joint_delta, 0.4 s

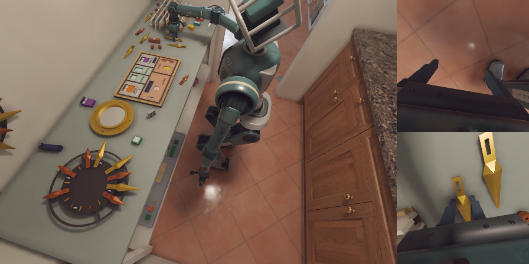R joints 78 46 -79 48 -97 87 1, 574 -452 812, 0 0 -100, 0 100 0, 33. L joints 10 28 -109 30 -142 2 -111, 96 375 295, -1 1 -100, 0 -100 -1, 110. Torso joints 307. Base. Camera 98 729 1664, 9 -47 -88, -96 -27 5

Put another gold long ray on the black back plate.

R519504502507500521503490 L500500500499500500500500 B500500500
